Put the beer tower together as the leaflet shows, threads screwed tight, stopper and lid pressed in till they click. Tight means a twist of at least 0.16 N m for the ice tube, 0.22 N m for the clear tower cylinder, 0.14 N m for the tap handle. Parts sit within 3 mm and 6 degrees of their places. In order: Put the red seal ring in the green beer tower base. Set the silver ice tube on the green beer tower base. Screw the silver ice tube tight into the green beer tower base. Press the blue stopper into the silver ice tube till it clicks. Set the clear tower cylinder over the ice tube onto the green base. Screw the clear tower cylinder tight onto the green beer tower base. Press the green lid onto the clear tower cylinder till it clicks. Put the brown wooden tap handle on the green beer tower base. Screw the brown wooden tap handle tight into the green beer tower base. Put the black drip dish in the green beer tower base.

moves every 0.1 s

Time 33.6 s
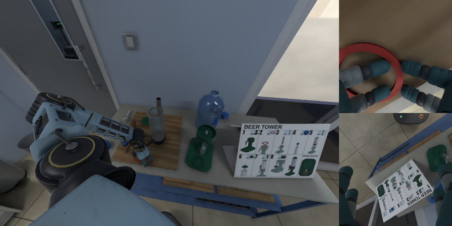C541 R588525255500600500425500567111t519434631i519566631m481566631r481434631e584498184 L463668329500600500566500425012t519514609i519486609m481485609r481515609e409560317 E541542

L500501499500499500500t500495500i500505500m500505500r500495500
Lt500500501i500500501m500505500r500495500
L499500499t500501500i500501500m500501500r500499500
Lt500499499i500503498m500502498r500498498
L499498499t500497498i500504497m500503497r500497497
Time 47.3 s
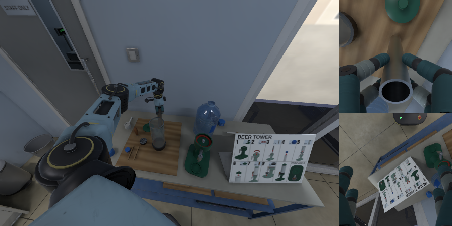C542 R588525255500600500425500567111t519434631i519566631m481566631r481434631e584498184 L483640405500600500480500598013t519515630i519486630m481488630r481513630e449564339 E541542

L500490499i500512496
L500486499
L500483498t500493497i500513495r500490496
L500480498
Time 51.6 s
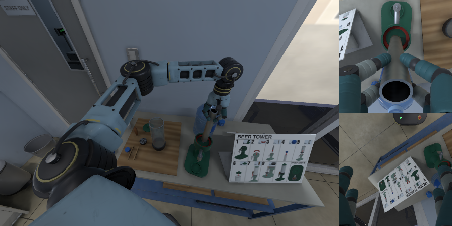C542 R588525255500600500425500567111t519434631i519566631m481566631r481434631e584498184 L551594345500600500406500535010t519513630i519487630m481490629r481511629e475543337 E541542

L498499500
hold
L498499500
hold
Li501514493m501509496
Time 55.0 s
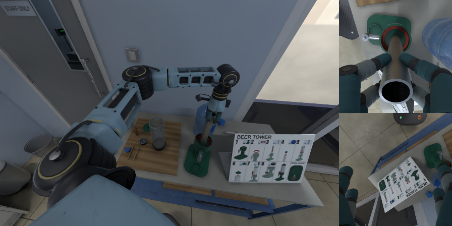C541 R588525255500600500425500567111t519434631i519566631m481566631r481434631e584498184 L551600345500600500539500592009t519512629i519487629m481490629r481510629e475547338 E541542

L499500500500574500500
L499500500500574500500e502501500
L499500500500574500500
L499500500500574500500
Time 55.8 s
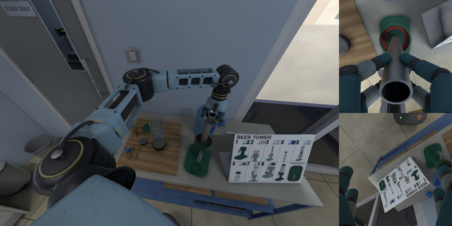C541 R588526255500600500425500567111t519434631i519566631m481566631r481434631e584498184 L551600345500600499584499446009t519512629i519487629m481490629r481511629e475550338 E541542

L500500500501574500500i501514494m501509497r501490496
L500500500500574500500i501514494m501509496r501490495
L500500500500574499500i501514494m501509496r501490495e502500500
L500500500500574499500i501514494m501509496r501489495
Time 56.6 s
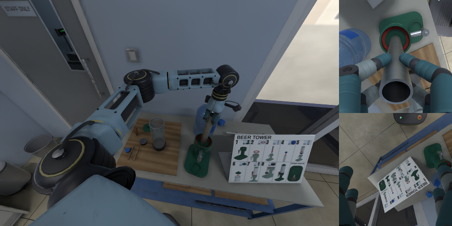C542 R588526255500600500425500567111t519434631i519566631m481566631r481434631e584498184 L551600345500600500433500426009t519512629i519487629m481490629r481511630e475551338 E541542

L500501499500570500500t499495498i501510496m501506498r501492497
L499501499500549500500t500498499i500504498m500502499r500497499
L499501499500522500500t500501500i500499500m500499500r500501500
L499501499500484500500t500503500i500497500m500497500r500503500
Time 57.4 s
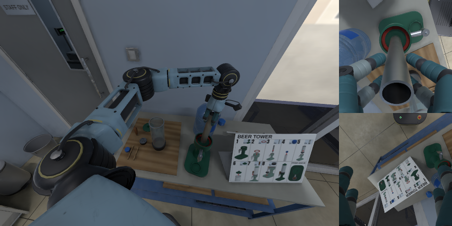C542 R588524255500600500425500567111t519434631i519566631m481566631r481434631e583498184 L551599345500600500451500413029t518523630i519478631m481479630r481522630e475549338 E541542

L499499498500425500500t500502501i500498501r500504501
L499499499500425500500r500500501
L499499500500425500500
L499499500500425500500m500500501r500499500
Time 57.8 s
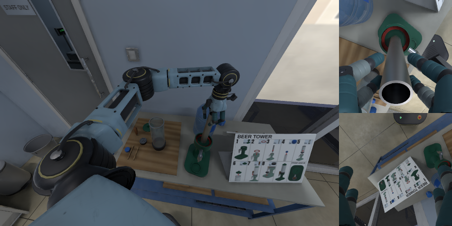C542 R588524255500600500425500567111t519434631i519566631m481566631r481434631e583498184 L551599345500600499536499407030t519524631i519477631m481477630r481524631e475549338 E541542

L499500499501425500500
L499500499501426500500
L499500499501426500500
L499499499500426500500e501494499
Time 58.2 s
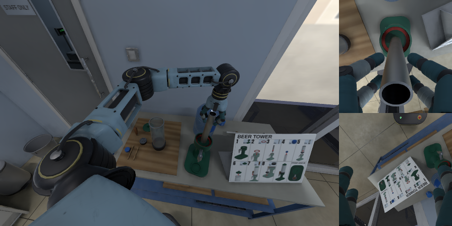C542 R588524255500600500425500567111t519434631i519566631m481566631r481434631e583498184 L551599345500600500595500468030t519524631i519477631m481477631r481523631e475548338 E541542

L499499499500425500500
L500499499500425500500
L499499499500425500500
L500499499500425500500
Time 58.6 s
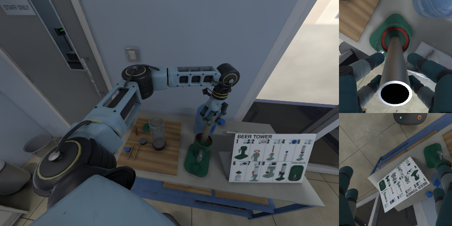C542 R588524255500600500425500567111t519434631i519566631m481566631r481434631e583498184 L551599345500600500585500553030t519524631i519477631m481477631r481523631e475547338 E541542

L499500499500425500500
L499500499500426500500
L499500499500426500500
L499499499500426500500
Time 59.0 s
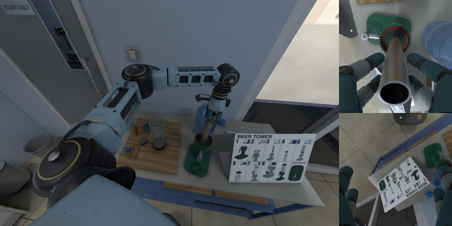C542 R588524255500600500425500567111t519434631i519566631m481566631r481434631e583498184 L551599345500600500514500599030t519524631i519477631m481477631r481523631e475546338 E541542

L499499499500425500500
L499499499500425500500
L499500499500425500500t500499500i500501500m500501500
L499500499500425500500t500496499i500506498m500507498r500494499e502494499
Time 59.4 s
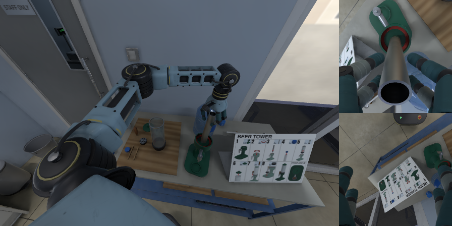C542 R588524255500600500425500567111t519434631i519566631m481566631r481434631e583498184 L551599345500600500432499574029t519523631i519478631m481477631r481523631e475546338 E541542

L499499499500429500500t500495500i500505500m500505500r500495500
L499499499500450500500t500488500i500511500m500512500r500488500
L499500499500473500500t500499500i500502500m500502500r500498500
Lt500494498i500509497m500509497r500491497
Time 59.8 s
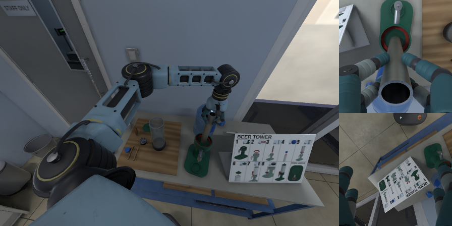C541 R588525255500600500425500567111t519434631i519566631m481566631r481434631e584498184 L551600345499600500404499528014t519515631i519485631m481485631r481515631e475545337 E541542

Lt500500499i500499500m500500499r500495500
Lt500494499i500506499m500507499r500494499
L499499499t500491498i500512496m500511497r500491497
Lt500490497i500515494m500514495r500489495
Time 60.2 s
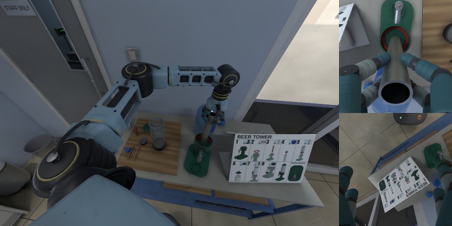C541 R588525255500600500425500567111t519434631i519566631m481566631r481434631e584498184 L551600345499600500404499526010t519513630i519487631m481488630r481512630e475545337 E541542

Lt500493498i500511496m500510496r500491496
L499499499500513500500
L499499499500536500500
L499499499500558500500
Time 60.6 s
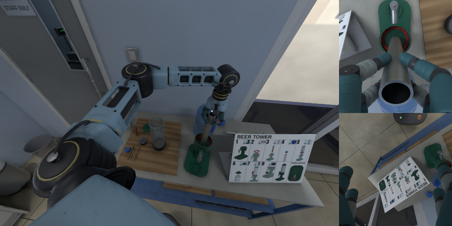C542 R588525255500600500425500567111t519434631i519566631m481566631r481434631e584498184 L551600345499600500412499548009t519512630i519487630m481489630r481512630e475545337 E541542

L499499499500570500500
L499499499500574500500t499493497i500512495m500511495r500489495
L499499499500575500500t499492496i500514494m500512494r500488494
L499499499500575500500m500513494r500487494
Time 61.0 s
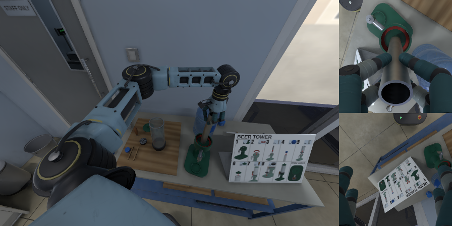C542 R588525255500600500425500567111t519434631i519566631m481566631r481434631e584498184 L551600345500600500479500598008t519512630i519487630m481489630r481511630e475546338 E541542

L499499499500575500500
L499499499500575500500t499492497
L499499500500575500500
L499499500500575500500e501501500
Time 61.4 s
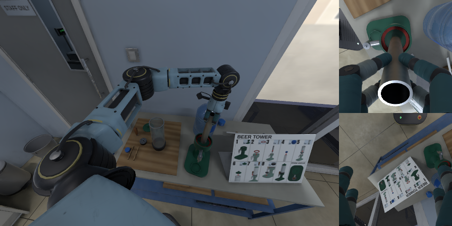C541 R588525255500600500425500567111t519434631i519566631m481566631r481434631e584498184 L551600345500600500562500578008t519511630i519488630m481489630r481511630e475548338 E541542

L499499500500575499500
L499499500500575499500
L499499500500575499500
L499499500500575500500
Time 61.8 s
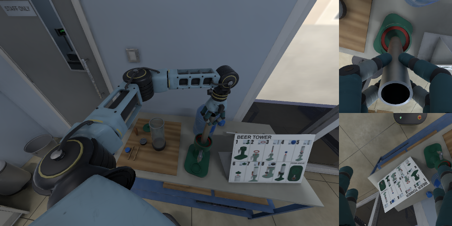C541 R588525255500600500425500567111t519434631i519566631m481566631r481434631e584498184 L551601345500600500600500502007t519511630i519488630m481489630r481511630e475549338 E541542

L499499500500575500500
L499499500500575500500
L499499500500575499500
L499499500500575499500e502500500
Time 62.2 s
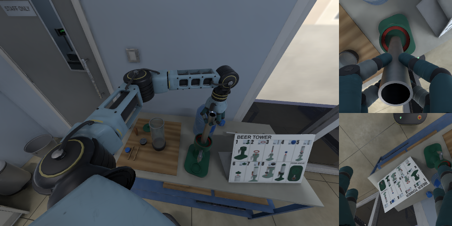C541 R588525255500600500425500567111t519434631i519566631m481566631r481434631e584498184 L551601345500600500565500424007t519511630i519488630m481489630r481511630e475550338 E541542

L500499500500575499500
L500498500500574500500
L500498499500574500500
L500499499500575500500
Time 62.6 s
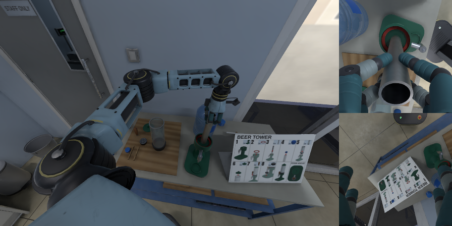C541 R588525255500600500425500567111t519434631i519566631m481566631r481434631e584498184 L551601345500600500483500401007t519512630i519488630m481489630r481511630e475550338 E541542

L500499499500575500500
L499498499500575500500
L499498499500575500500
L499498499500562500500t499494497i500512495m500511495r500490495
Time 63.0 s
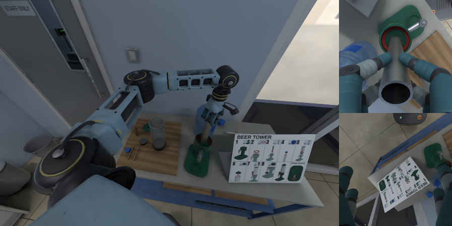C542 R588525255500600500425500567111t519434631i519566631m481566631r481434631e584498184 L551601345500600500413500450007t519512630i519488630m481489630r481511630e475551338 E541542

L499498499500538500500t499501499i500503498m500502498r500498498
L499498499500503500500t499509501i500493500m500491501r500508501e501495499
L499498499500468500500t499511501i500489501m500488501r500511501e501495499
L499498499500442500500t500511501i500488501m500487501r500512501
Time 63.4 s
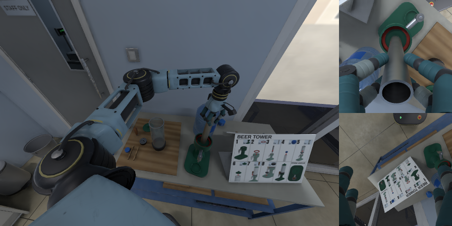C542 R588525255500600500425500567111t519434631i519566631m481566631r481434631e584498184 L551600345500600500413500450023t518520631i519481631m481482631r481518630e475550338 E541542

L499499499500430500500t500506501r500509501
L499500499500426500500t500502500i500497500m500497500r500503500
L499500499500426500500t500499500
L499500499500425500500r500499500
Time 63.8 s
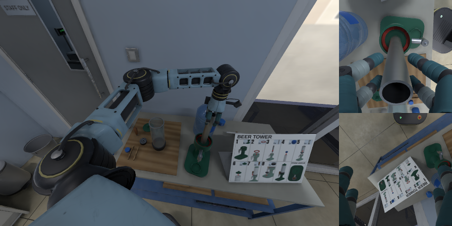C542 R588525255500600500425500567111t519434631i519566631m481566631r481434631e584498184 L551600345500600500482500402031t519524631i519476631m481476631r481524631e475549338 E541542

L499500499500425500500
L499500499500425500500
L499499499500426500500
L499499499501426500500e501497500
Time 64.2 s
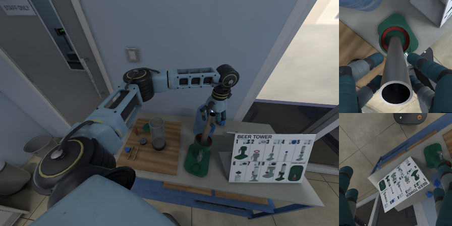C542 R588525255500600500425500567111t519434631i519566631m481566631r481434631e584498184 L551600345500600499564499423030t519523631i519476631m481476631r481523631e475550338 E541542

L499499499501425500500
L499500499501425500500
L499500499500425500500
L499499499500426500500e502497499
